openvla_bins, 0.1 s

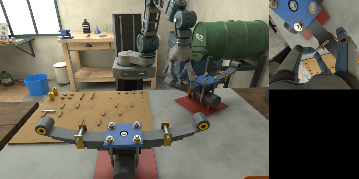R 211 -57 803, 2 88 47, -89 23 -39, 3, tips 0 -11 156, 98 0 155, 0 11 157, -101 0 154. Base. Camera 487, -2 -89 -46

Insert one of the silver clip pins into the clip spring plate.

129 129 126 129 128 128 0 128 128 128 128 128 128 128 128 128 128 128 128 128 128 128
